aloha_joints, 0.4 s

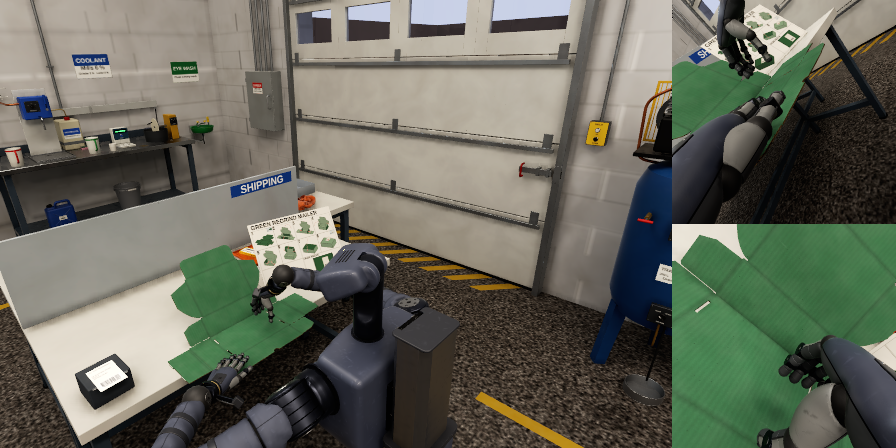R joints 74 24 -61 100 45 -95 56, 589 -59 879, 1 0 -100, 100 8 1, 59, tips 15 10 125, 21 84 125, 4 84 125, -13 85 121, -28 87 109. L joints 42 76 -60 127 87 -23 -18, 444 165 786, 23 -34 -91, -50 76 -41, 30, tips 56 -104 74, 26 -144 97, 5 -153 102, -17 -145 97, -40 -123 85. Torso joints 528. Base. Camera -471 621 1739, 65 -65 -38, -71 -70 -2
[0.741, 1.319, -1.046, 2.217, 1.511, -0.404, -0.309, 0.31, 0.056, -0.104, 0.074, 0.026, -0.144, 0.097, 0.005, -0.153, 0.102, -0.017, -0.145, 0.097, -0.040, -0.123, 0.085, 1.285, 0.418, -1.061, 1.750, 0.777, -1.663, 0.985, 0.62, 0.015, 0.010, 0.125, 0.021, 0.084, 0.125, 0.004, 0.084, 0.125, -0.013, 0.085, 0.121, -0.028, 0.087, 0.109, 0.528, 0.000, 0.000, 0.000]

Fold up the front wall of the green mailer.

[0.339, 1.225, -0.848, 2.414, 0.721, -0.402, 0.297, 0.31, 0.056, -0.104, 0.074, 0.027, -0.143, 0.097, 0.005, -0.153, 0.102, -0.017, -0.145, 0.097, -0.040, -0.123, 0.085, 1.295, 0.394, -1.063, 1.570, 0.757, -1.579, 0.915, 0.63, 0.015, 0.009, 0.125, 0.021, 0.085, 0.125, 0.004, 0.084, 0.125, -0.013, 0.086, 0.121, -0.028, 0.087, 0.109, 0.527, 0.000, 0.000, 0.000]
